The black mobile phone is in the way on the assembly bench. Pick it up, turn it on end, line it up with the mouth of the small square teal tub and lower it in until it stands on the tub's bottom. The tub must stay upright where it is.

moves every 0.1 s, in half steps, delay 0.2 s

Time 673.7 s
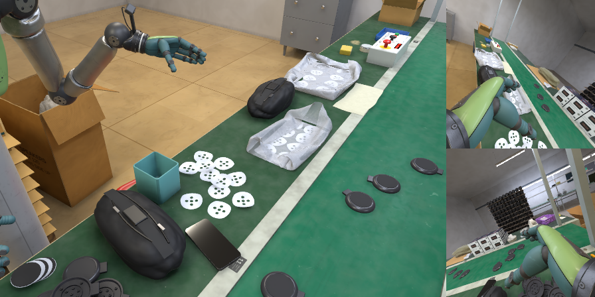C536 R415608336589533533543467416096t515488623i521606624m504606625r487607622l472604602e289635372 L477596485568541439431506428096t515512623i521394624m504394625r487393622l472396602e366636514

hold
Lm500502500
Li498500500m500519499r500511501l500502501
Li496500500m500544485r500542494l502524507
Li495500500m501555462r502564467l506554496
Lm502542456r503552448l507561468
Li498500500m502518468r502524456l504538454
Ll502512463
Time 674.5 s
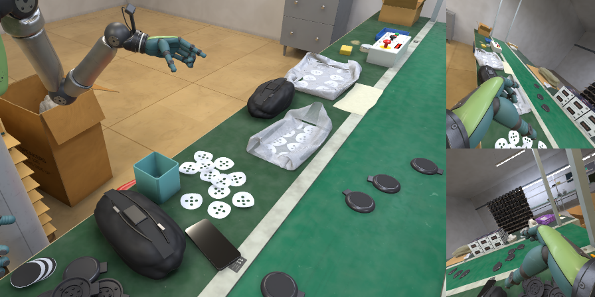C536 R415608336589533533543468416096t515488623i521606624m504606625r487607622l472604602e289635372 L477596485568541439431506428076t515512623i517395624m505447600r488449603l476436606e366636514

Lm501501494r500500495l500500483
Li500501500m500500496r500499495l501500494
L502496498501506506500t500495501i500504501
L505490497503514519500i500504501
L505484495504520523500t500495501i499506501r500500499
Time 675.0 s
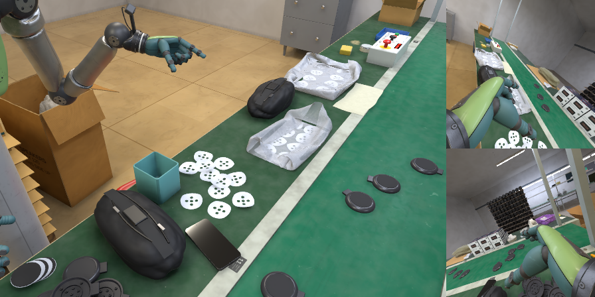C536 R415608336589533533543468416096t515488623i521606624m504606625r487607622l472604602e289635372 L477596485567541438430506428071t515512623i516396624m506456575r490460568l479461560e366636514

L504478490504520523500t500497501
L503472484506520523500t500492502i500509502m500500498r500500499l500500499
L506468475508522524500t500497500i500501500m500500499l500499500
L507466457510522524500t500495501i500505501
L507464436512522526500t500490501i500510501m500500497r500500497l500499498
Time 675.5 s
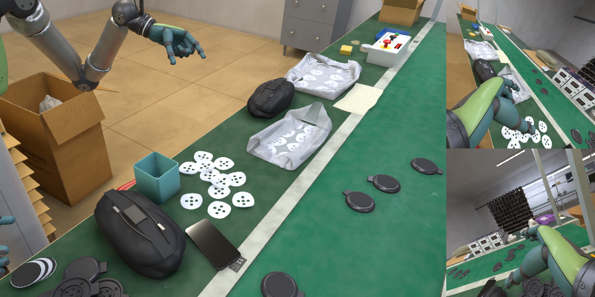C536 R415608336589533533543468416096t515488623i521606624m504606625r487607622l472604602e289635372 L477591482545556431419493442058t515503625i515405626m506456574r490460566l479461559e383629526

L506474416514520523500t500501499i500498499m500500501r500500501l500500501
L507488400515516519500t500499500i500501500m500501500r500500501l500501500
L508502392514512515500t500507499i500492499m500500502l500500501
L510516392513508508500t500504499m500500501l500500501
L512528393511504504500i500496499
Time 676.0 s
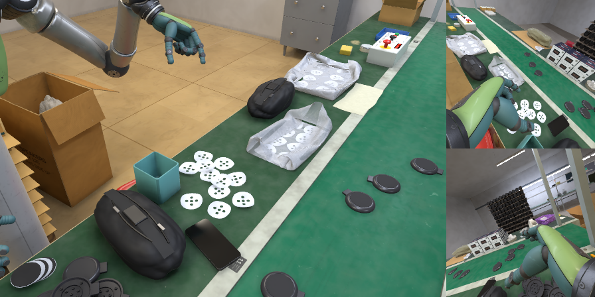C536 R415608336589533533543468416096t515488623i521606624m504606625r487607622l472604602e289635372 L478586461520571433413482455053t515500625i515408626m506457573r490460566l478461559e411615526

L514536393511502504500
L516544397510500502500l501500500
L515550403510498500500
L516556405508498499500e510504439
L520560408509496497500
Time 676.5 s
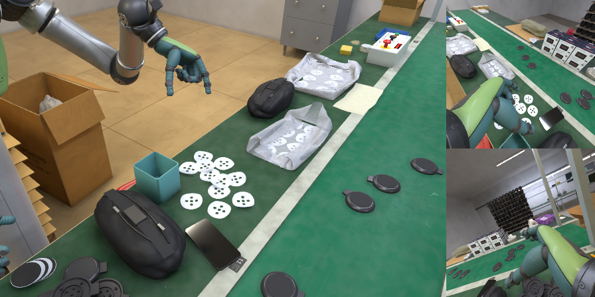C536 R415608336589533533543468416096t515488623i521606624m504606625r487607622l472604602e289635372 L482595432515579441412483455059t515503624i515403625m506456574r490460566l479461560e424612507

L523566413509494497500
L522570417509494497500
L525572423509494495500
L527578425507494495500
L528580432507494497500e493502446
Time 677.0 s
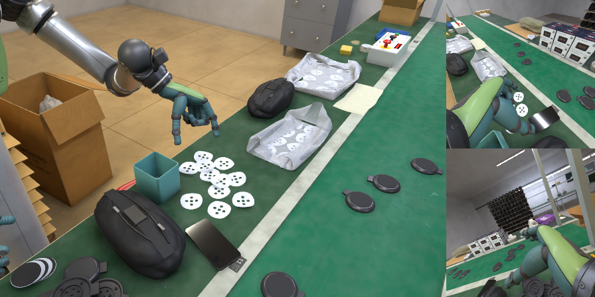C536 R415608336589533533543468416096t515488623i521606624m504606625r487607622l472604602e289635372 L488613409519584449414489450059t515503624i515403625m506456574r490460566l479461560e425614489

L531584436507492497500e495498444
L532586441507492495500e494496442
L532592445507492495500e490494439
L533592451507492495500
L532596455507490495500
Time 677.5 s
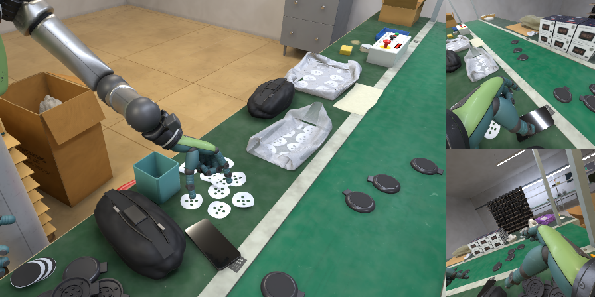C536 R415608336589533533543468416096t515488623i521606624m504606625r487607622l472604602e289635372 L496636391525587457417496444059t515503624i515403625m506456574r490460566l479461560e424614473

L526588464505492497500
L521576471502494498500e495476444
L514560480e505474460
L509542485e507476473
L505524493e507484485
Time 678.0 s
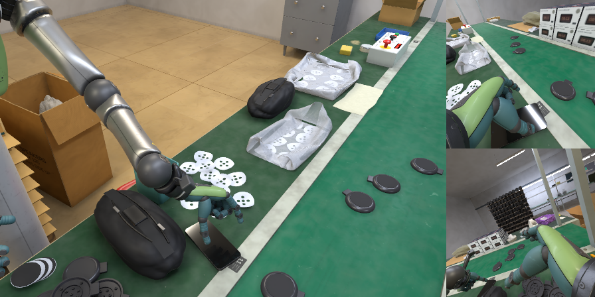C536 R415608336589533533543468416096t515488623i521606624m504606625r487607622l472604602e289635372 L503658380531588463421502439059t515503624i515403625m506456574r490460566l479461560e421609455

L502510498500500500500
L500502500
hold
hold
L495512493
L489530482500502500500e495490479
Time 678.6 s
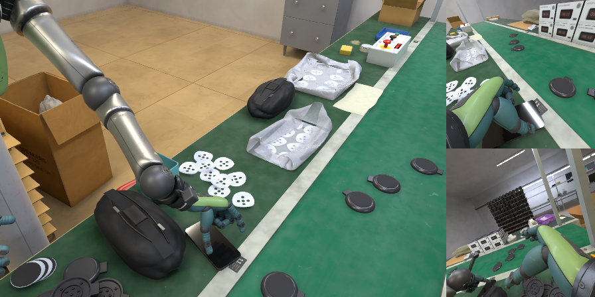C536 R415608336589533533543468416096t515488623i521606624m504606625r487607622l472604602e289635372 L504663379531588463421502439059t515503624i515403625m506456574r490460566l479461560e422606451

L489538482e496484475
L495538493500502500500e498484477
L498530498e495488479
L500526500e494490479
L500516500
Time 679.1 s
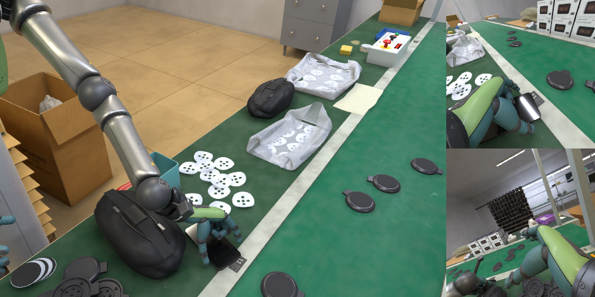C536 R415608336589533533543468416096t515488623i521606624m504606625r487607622l472604602e289635372 L502670376531588463420502440059t515503624i515403625m506456574r490460566l479461560e421603446

hold
Lt497498500
Lt496498500
Lt496496500i500501500
Lt497492500i500506500
hold
Lt497491501i500507501
Lt497492501i500507501
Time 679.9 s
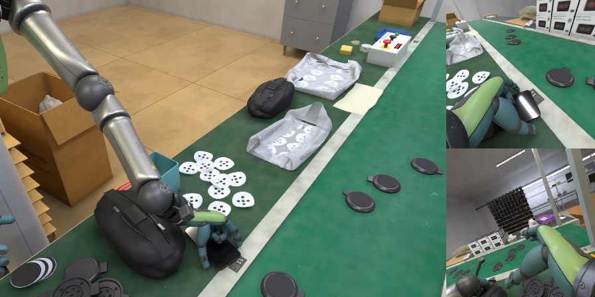C536 R415608336589533533543467416096t515488623i521606624m504606625r487607622l472604602e289635372 L503672376530587462420501440060t517504624i515403625m506456574r490460566l479461560e421602444

Lt497492501
Li500506500
hold
Lt497492500i500506500
Li500506500
Li500507500
Lt497492500
hold
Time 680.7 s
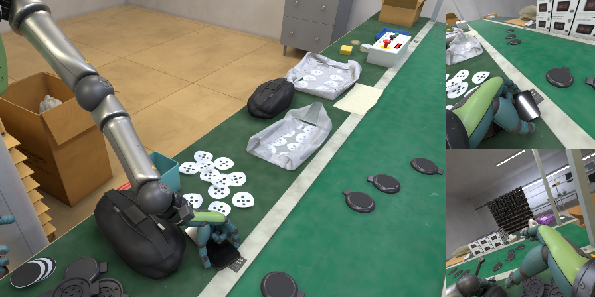C536 R415608336589533533543467416096t515488623i521606624m504606625r487607622l472604602e289635372 L503672376530587462420501440053t518501624i515411625m506456574r490460566l479461560e421602444

Lt496492501i500507501
Lt496492501
hold
Lt496493500i500505500
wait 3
Lt496492500i500506500
hold
hold
Lt496492501
Lt496496501
Lt497490501i501509501
L499514504t498476499i502520499m500500497r500500497l500500498
Lt499462495i503532495
Lt499459494i503535494m500500497r500500497l501500497
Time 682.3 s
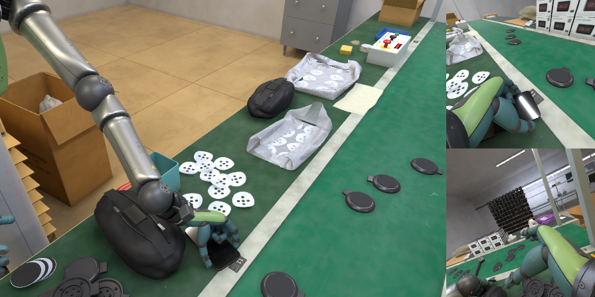C536 R415608336589533533543467416096t515488623i521606624m504606625r487607622l472604602e289635372 L503672376530587462420501440049t519498624i515413625m506456574r490460566l479461560e421602444

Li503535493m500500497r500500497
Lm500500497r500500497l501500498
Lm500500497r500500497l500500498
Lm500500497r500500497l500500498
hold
